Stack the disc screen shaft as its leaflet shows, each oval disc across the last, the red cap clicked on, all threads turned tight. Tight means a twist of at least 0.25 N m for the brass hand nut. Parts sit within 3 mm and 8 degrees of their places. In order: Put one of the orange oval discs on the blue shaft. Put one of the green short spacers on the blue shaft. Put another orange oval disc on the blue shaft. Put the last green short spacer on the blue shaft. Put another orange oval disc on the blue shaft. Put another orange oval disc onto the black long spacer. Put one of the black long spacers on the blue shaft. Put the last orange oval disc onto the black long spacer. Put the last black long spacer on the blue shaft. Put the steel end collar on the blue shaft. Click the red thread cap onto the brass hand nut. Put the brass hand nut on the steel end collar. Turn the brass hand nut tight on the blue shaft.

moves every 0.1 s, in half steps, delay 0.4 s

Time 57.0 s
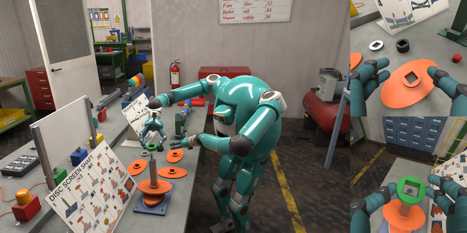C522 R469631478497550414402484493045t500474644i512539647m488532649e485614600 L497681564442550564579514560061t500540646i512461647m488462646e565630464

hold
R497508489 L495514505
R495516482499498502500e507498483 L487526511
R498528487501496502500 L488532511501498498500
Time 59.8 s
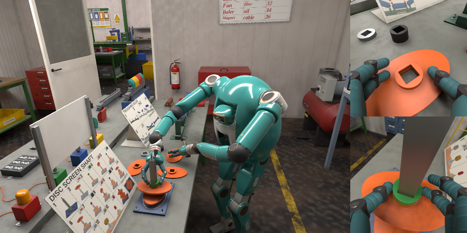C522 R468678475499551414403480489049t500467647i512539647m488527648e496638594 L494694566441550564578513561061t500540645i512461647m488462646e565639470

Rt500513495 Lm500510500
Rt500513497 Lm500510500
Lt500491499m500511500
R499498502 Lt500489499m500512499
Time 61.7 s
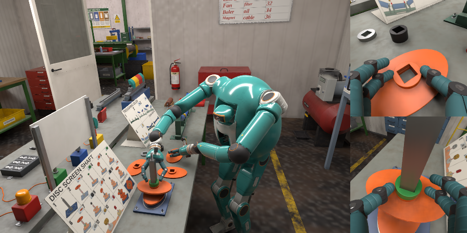C522 R468676480499551414402481490058t500465645i512544647m488537648e493637602 L494695566441550563578515561046t500527647i512461647m488468649e566639470

R501432584 L499504498
R503428584i500499500 L499486496e491480493
R503424584500498500500 L499464496e487464488
R504422582 L496442491e487450482
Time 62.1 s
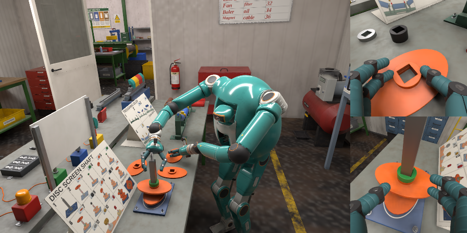C522 R467668495499551414402481490061t500461646i512540647m488539647e488633619 L494695566441550563578515561046t500527647i512461647m488468649e566639470

R504422582 L496434478e489440474
R503424584 L493422460e496422463
R503424584 L487414442500498500500e502406457
R504424582 L482410432e510394457
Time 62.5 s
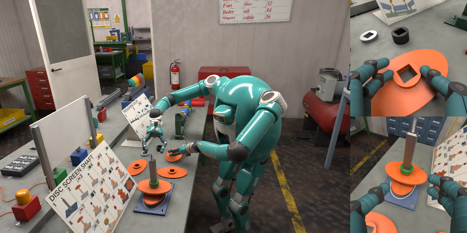C522 R467651513499551414402481490061t500461646i512539647m488539647e486624638 L494689566441550563578515561045t500527647i512461647m488468649e564633467

R503432576 L483414429e517392461
R504444559 L483412427502498501500e521386469
R503464540 L483416427e525386478
R500482521 L481416426500498500500
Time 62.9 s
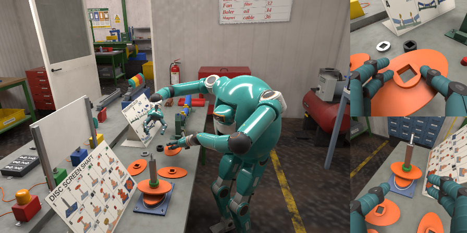C522 R468634532499551414402481490061t500461646i512539647m488539647e488613655 L492672556440551562577515562045t500527647i512461647m488468649e564613458

L480414426
R498502499502500501500 L481420422500498500500
L481422420500496500500
L480430415
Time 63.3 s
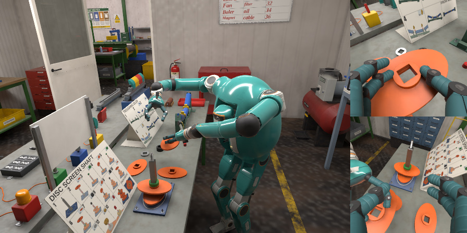C522 R468623544499551414402481490061t500461646i512539647m488539647e492607664 L488653539439550562576514563045t500527647i512461647m488468649e570588453

L479438413498498499500e524422524
R500500500 L478450410498498499500
L477460406500498500500
L478472409500498500500
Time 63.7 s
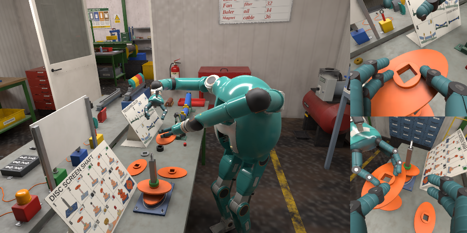C522 R468623544499551414402481489061t500461646i512539647m488539647e492607663 L484635522438550561575514565045t500527647i512461647m488468649e577564456

L478484409
L475494404500498500500
L475502399
L476504408500498500500
